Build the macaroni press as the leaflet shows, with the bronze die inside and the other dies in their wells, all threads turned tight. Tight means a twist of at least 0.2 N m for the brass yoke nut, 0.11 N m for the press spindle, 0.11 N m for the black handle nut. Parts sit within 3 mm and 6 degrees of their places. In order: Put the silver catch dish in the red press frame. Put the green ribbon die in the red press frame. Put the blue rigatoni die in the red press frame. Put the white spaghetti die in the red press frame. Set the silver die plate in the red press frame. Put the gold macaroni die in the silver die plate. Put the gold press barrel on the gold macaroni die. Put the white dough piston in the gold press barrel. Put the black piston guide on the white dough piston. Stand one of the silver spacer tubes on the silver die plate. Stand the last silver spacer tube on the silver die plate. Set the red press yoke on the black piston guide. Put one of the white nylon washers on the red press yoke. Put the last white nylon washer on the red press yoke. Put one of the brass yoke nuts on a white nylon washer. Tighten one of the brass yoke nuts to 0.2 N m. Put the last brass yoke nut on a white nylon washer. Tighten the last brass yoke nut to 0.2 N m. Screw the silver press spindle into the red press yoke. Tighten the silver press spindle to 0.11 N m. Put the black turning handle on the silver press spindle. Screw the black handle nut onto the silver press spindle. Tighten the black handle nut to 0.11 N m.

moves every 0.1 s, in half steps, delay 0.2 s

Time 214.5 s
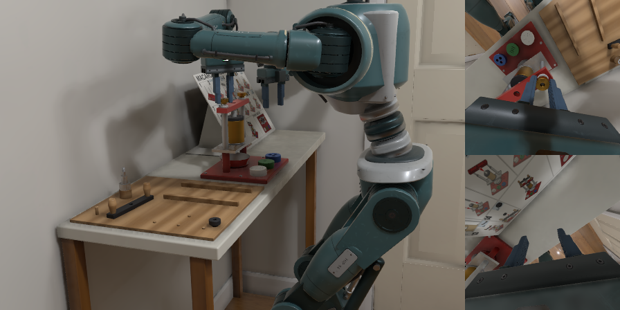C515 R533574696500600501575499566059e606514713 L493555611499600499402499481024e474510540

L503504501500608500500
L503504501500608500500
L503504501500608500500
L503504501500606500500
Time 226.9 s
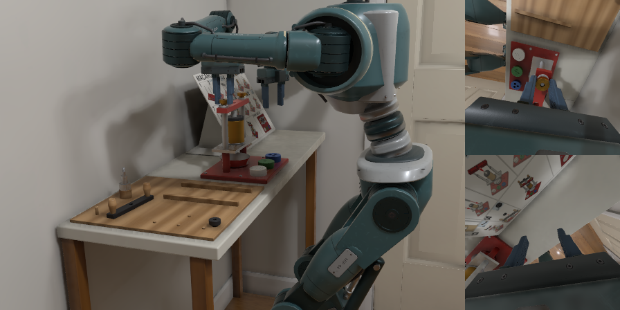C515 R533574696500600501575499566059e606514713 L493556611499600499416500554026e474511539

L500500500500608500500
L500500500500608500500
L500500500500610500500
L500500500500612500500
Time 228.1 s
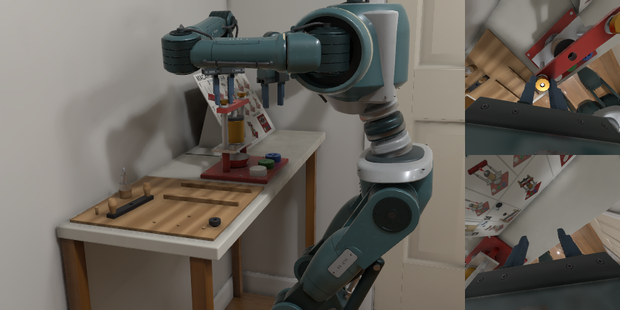C515 R533574696500600501575499566059e606514713 L493556611499600500600501507026e474515540

hold
hold
L500500500500454500510
L500500500500408500509
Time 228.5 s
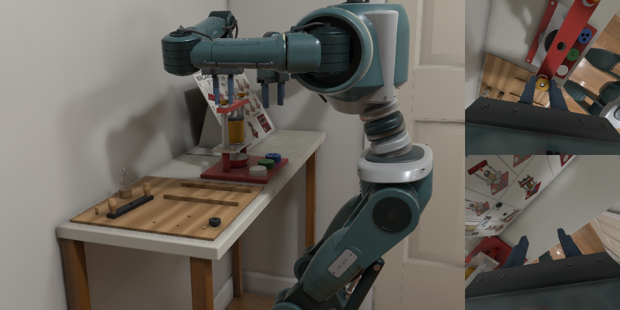C515 R533574696500600501575499566059e606514713 L493556611499600500599501489026e474515540

L500500500500392500500e501490502
L500500500500390500500
L500500500500390500500
L500500500500390500500
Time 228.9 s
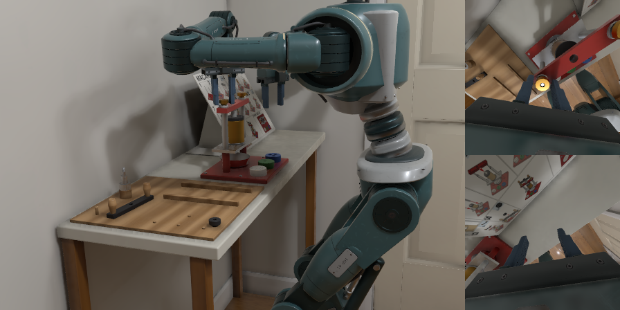C515 R533574696500600501575499566059e606514713 L493556611498600500586501552035e474514540

L500500500502392499500
L500500500502390499500
L500500500500390500500
L500500500500392500500
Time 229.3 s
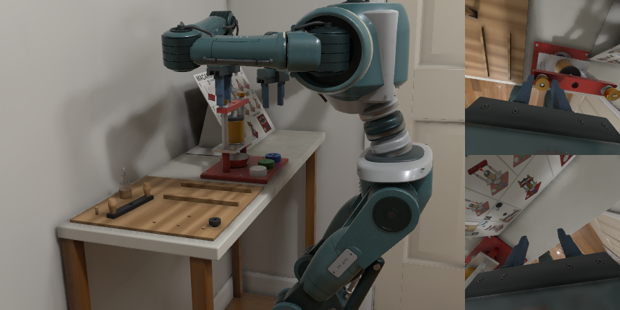C515 R533574696500600501575499566059e606514713 L493556611498600500519500598035e474513539

L502500499500392500500
L502500499500390500500
L500500500500390500500
L500500500500392500500
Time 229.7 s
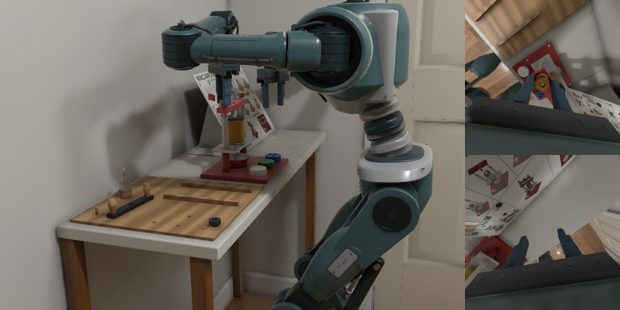C515 R533574696500600501575499566059e606514713 L493556611498600499439500580035e474512540

L500500500502392499500e500488496
L500500500502392499500
L500500500500390500500
L500500500500392500500
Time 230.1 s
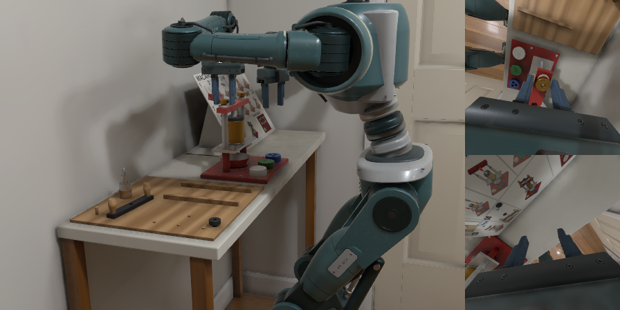C515 R533574696500600501575499566059e606514713 L493556611499600499402499519035e474510539

L500498500500390500500
L500500500500392500500
L500500500500392500500
L500500500500390500500
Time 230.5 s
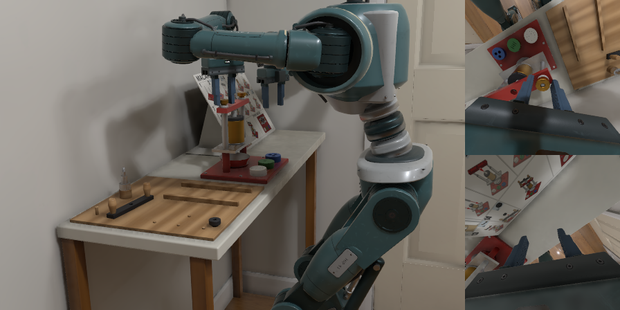C515 R533574696500600501575499566059e606514713 L493556611499600499427499432035e474508539

L500500500500392500500
L500500500500390500500
L500500500500390500500
L500500500500390500500
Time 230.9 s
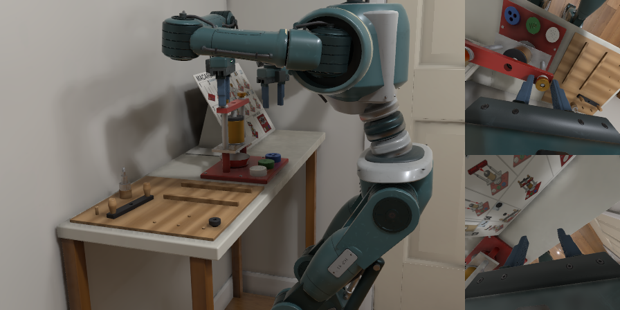C515 R533574696500600501575499566059e606514713 L493556611499600500501500400035e475506539

L500500500500392500500
L500500500500406500482
L500500500500482500500
L500500500500566500500
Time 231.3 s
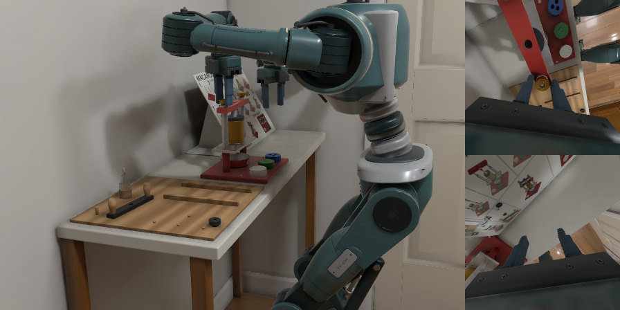C515 R533574696500600501575499566059e606514713 L493556611499600500574501432033e475504538

L500500500499604498500
L500500500499608498500
L500500500500608500500
L500500500500610500500
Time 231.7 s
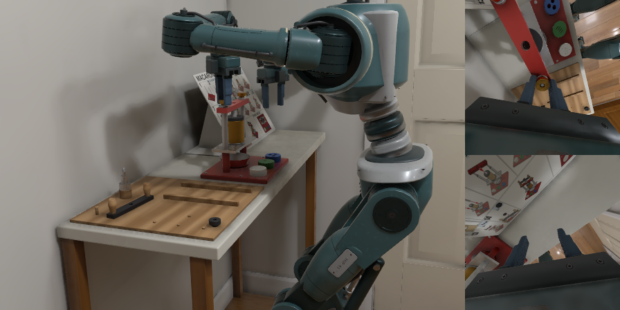C515 R533574696500600501575499566059e606514713 L493556611500600500536500407026e475507539

L500500500500610500500
L500500500500608500500
L500500500500608500500
L500500500500610500500e500500500
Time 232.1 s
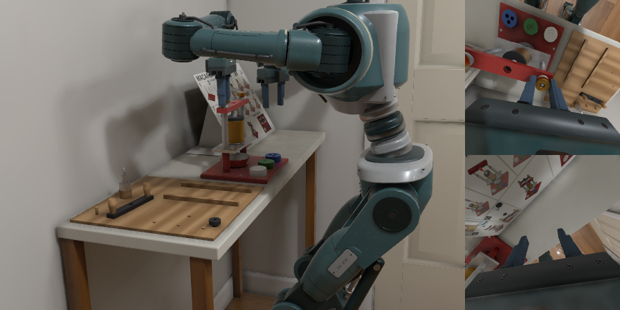C515 R533574696500600501575499566059e606514713 L493556611500600499455499411026e474509539

L500500500500610500500
L501500502500608500500
L501500502500608500500
L501500502500610500500
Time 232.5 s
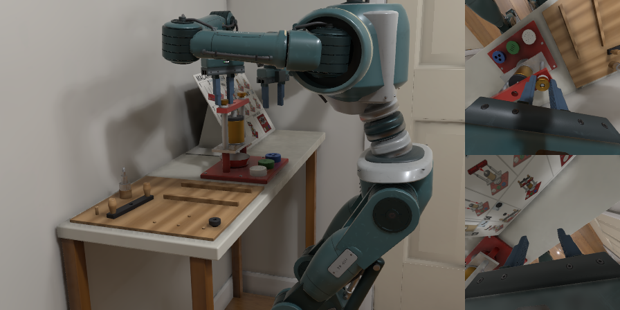C515 R533574696500600501575499566059e606515713 L493556611499600499404499474026e474510539

L501500502500610500500
L501500502500610500500
L501500502500610500500
L503500501500610500500
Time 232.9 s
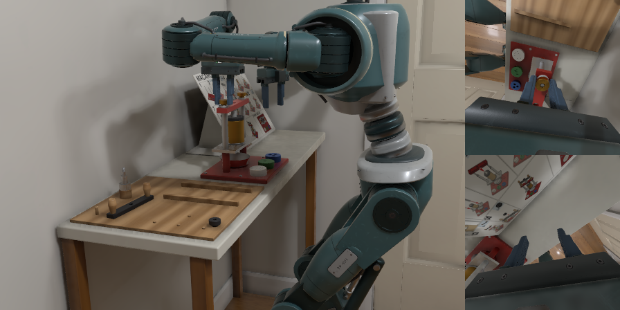C515 R533574696500600501575499566059e606515713 L493557611498600499415499553026e474512540

L503500501500610500500
L503500501499610498500
L503500501499610498500
L503500501500610500500
